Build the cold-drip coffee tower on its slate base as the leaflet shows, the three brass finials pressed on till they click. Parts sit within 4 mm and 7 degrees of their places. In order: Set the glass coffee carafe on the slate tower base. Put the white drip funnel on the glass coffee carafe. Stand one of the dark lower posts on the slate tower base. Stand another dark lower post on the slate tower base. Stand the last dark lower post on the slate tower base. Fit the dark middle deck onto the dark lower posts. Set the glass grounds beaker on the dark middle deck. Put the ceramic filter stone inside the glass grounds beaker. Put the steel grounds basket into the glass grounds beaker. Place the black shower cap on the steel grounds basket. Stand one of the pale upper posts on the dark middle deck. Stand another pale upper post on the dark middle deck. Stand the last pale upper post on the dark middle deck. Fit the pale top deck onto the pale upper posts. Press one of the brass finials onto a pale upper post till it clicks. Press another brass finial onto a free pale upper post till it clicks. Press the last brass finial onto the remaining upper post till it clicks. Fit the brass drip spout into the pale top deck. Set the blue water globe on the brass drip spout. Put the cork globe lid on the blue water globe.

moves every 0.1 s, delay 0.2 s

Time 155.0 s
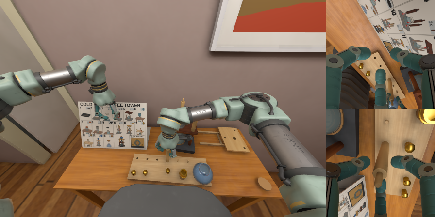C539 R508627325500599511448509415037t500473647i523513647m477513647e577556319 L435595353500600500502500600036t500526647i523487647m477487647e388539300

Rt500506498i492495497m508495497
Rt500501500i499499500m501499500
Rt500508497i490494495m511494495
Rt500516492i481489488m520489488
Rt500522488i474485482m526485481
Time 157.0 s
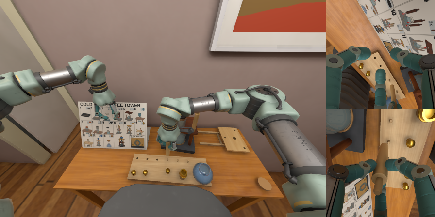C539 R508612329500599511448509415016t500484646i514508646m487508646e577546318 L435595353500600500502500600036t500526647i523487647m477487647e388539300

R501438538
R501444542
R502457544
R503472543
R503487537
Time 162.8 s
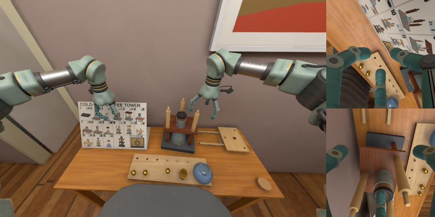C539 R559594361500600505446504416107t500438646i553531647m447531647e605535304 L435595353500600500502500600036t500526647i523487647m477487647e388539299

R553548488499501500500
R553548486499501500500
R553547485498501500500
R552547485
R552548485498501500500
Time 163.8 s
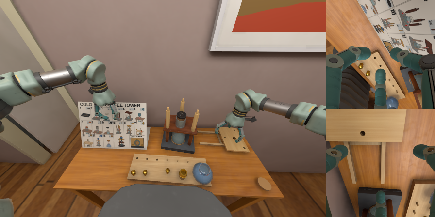C539 R601634353500600500444500417107t500438646i553531647m447531647e626558288 L434595353500600500502500600036t500526647i523487647m477487647e387539300

R523528492
R515519495
R509511497
hold
hold
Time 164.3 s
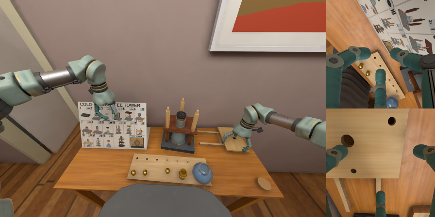C539 R613647350500600500443500418107t500438646i553531647m447531647e629564285 L434595353500600500502500600036t500526647i523487647m477487647e387539300

hold
R498506500
R497514500499500500500
R496519500
R497516499t500505500i497498500m503498500
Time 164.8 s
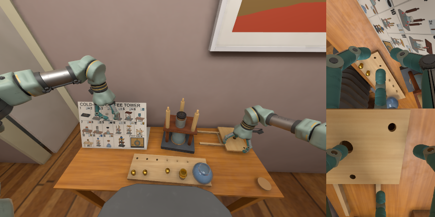C539 R614650350500600500443500418107t500438646i553531647m447531647e628565285 L434595353500600500502500600036t500526647i523487647m477487647e387539300

R498510499t500513500i490495500m509494500
R499505499i490494500m510494500
Rt500496500i490494500m510494500
Rt500505500i488492499m513492499
R501501498500500499500t500518499i475485496m526485496
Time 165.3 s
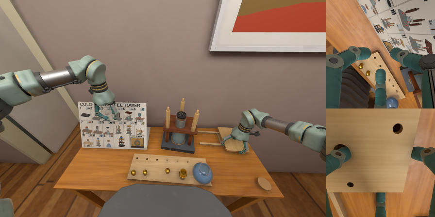C539 R613654351500600500443500418096t500444647i548528647m451528647e627568287 L435595353500600500502500600036t500526647i523487647m477487647e388539300

Rt500532495i467480491m536480491
hold
Rt500529495i468478491
R501501498m534479492
Rt500528496
R500496497
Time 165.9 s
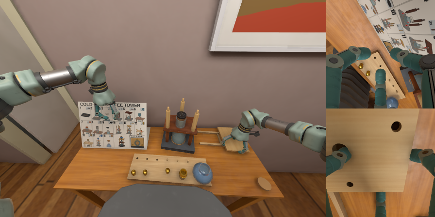C539 R613654351499600500443500418091t500445646i545528646m454527646e627568287 L435595353500600500502500600036t500526647i523487647m477487647e388539300

R498487496500501499500
R493472494500503499500t500527496i469477491
R483455492500505499500i468477491m532478492
R473443491500509499500
R465438491500514500500
R462439494500518500500
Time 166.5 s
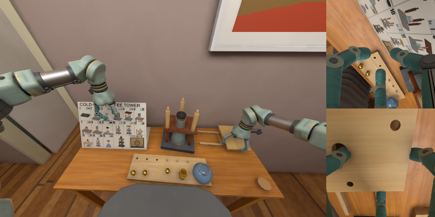C539 R610646349500600500440500420091t500444646i546526646m455527646e628564285 L434595353500600500502500600036t500526647i523487647m477487647e387539299

R461442497500521500500i468477491m531478492
R462445500500522500500
R463447502500524500500m530477492
R463448504500524500500
R463448506500524500500
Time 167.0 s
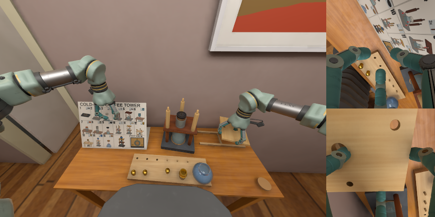C539 R594621347500600500419500441091t500444646i546526646m455526646e628552286 L434595353500600500502500600036t500526647i523487647m477487647e387539300

R464448508500524500500
R464448510500524500500i469477491m530477492
R464449511500524500500
R463450512500524500500
R463450513500524500500
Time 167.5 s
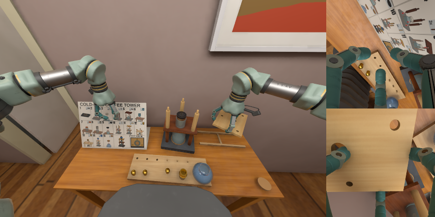C539 R581603350500600499405500468091t500443646i546525647m455526646e622544292 L434595353500600500502500600036t500526647i523487647m477487647e388539300

R463450514500524500500
R462452514500524500500
R461455514500524499500i470477491m529477492
R459459514500524499500
R456466514500524499500
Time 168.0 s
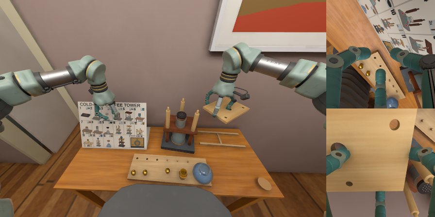C539 R566583356499600499400499502091t500443646i546525647m455525647e610534300 L435595353500600500502500600036t500526647i523487647m477487647e388539299

R452474513501524500500
R449482513501524500500
R446488513501524500500
R442493513500523500500
R440498513500522500500i471477492m528477492
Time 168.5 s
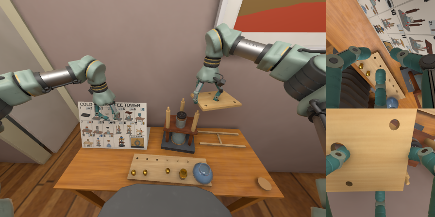C539 R547572362499600499407500536091t500443646i546525646m455525647e593526308 L435595353500600500502500600036t500526647i523487647m477487647e388539299

R438503513500521500500
R444508513500517500500
R453513511501511500500
R467514508
R479512505501502500500
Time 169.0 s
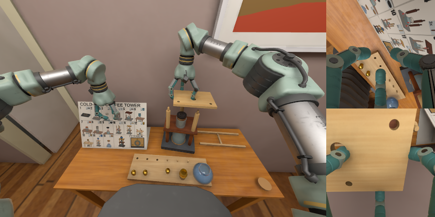C539 R521573369499600499422500562091t500443646i546525647m454525646e566528316 L435595353500600500502500600036t500526647i523487647m477487647e388539299

R490508502
R496503500i472477492m527477493
hold
hold
hold
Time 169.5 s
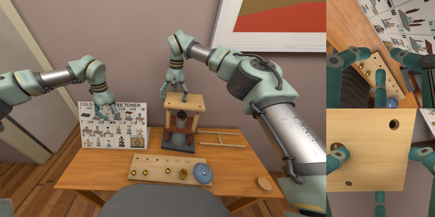C539 R515577371499600499423500564091t500443646i546524647m454525647e560530317 L435595353500600500502500600036t500526647i523487647m477487647e388539299

hold
R501500498500500499500
R501502499500501498500
R501504500
R501505499i473476492m526477493
R501506499
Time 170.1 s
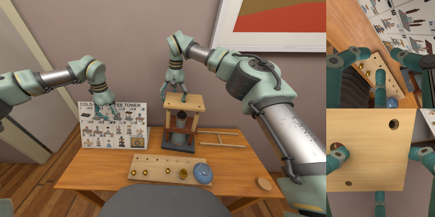C539 R515578371500600500423500564091t500443646i546524647m454524647e559531317 L435595353500600500502500600036t500526647i523487647m477487647e388539299

R501506498
R502506498
R502506498
R502506497m525477493
R501506498
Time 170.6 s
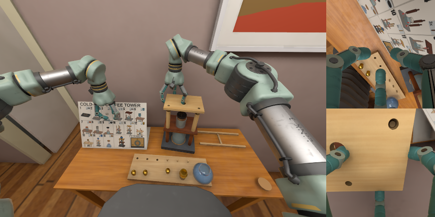C539 R515581371500600500423501564091t500442646i546523647m455524647e559532317 L435595353500600500502500600036t500526647i523487647m477487647e388539299

R501506498
R501506498
R501506498
R501506498i474477492m524477493
R501506497
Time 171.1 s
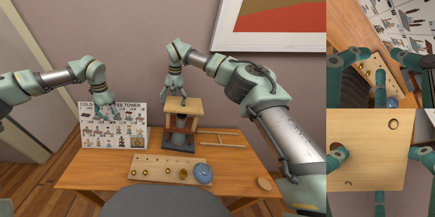C539 R515584371500600500423501564091t500442646i546523647m455524647e561535318 L435595353500600500502500600036t500526647i523487647m477487647e388539299

R501506497
R501504497
R501498498
hold
hold
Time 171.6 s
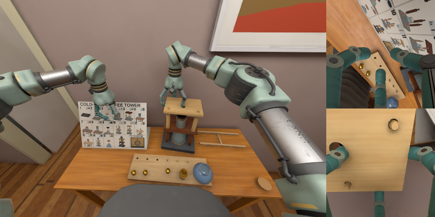C539 R515586371501600500423501564091t500442646i546523646m454523647e561536318 L435595353500600500502500600036t500526647i523487647m477487647e388539300

hold
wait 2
Rt500522499i481485497m518485497
Rt500506500i495495500m505495500
R502498498t500499500i501500500m499500500
Rt500498500i502501500m498501500
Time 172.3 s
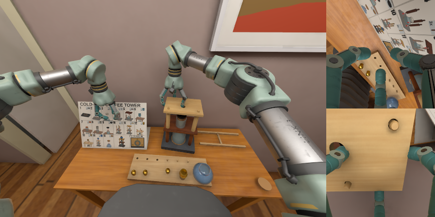C539 R515585371501600500423501564093t500440646i546524647m454524647e561535318 L435595353500600500502500600036t500526647i523487647m477487647e388539299

R501496497t500498500i503501500m497501500
R500488496t500497500i504502500m496502500
R496479492501499500500t500505500i499502500m506500500
R488473480501495500500i499503500m511497500
R478473466501490500500t500505500m511496500
R471480454500483500500m511495500
